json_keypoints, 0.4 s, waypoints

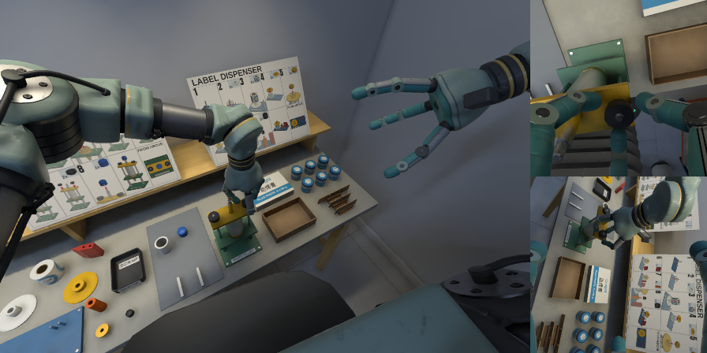R 338 -329 1272, 38 71 -60, 90 -15 40, 142, tips 0 -82 147, 71 41 147, -71 41 147. L 446 -99 1020, 0 0 -100, 46 -89 0, 39, tips 0 27 146, 24 -14 147, -24 -14 147. Base. Camera 100 -30 1499, 64 -23 -73, -34 -94 0
{"right": {"points": [292.2, -414.3, 1343.4, 264.5, -317.3, 1239.5, 411.1, -341.6, 1304.2], "thumb": [0.0, -81.8, 146.7], "index": [70.7, 40.7, 146.7], "middle": [-70.7, 40.7, 146.7]}, "left": {"points": [446.0, -99.1, 1139.6, 459.2, -125.3, 1019.5, 432.2, -72.9, 1019.6], "thumb": [0.0, 27.5, 146.4], "index": [23.8, -13.8, 146.8], "middle": [-24.0, -13.7, 146.6]}, "base": [0.0, 0.0, 0.000]}

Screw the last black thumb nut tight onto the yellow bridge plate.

{"right": {"points": [291.9, -414.2, 1343.5, 264.3, -317.3, 1239.5, 410.9, -341.6, 1304.3]}, "left": {"points": [444.6, -99.6, 1139.6, 466.1, -119.9, 1019.7, 423.5, -79.1, 1019.6], "thumb": [0.0, 27.7, 146.5], "index": [23.5, -13.8, 146.7], "middle": [-23.7, -13.7, 147.0]}, "base": [0.1, -0.2, 0.000]}
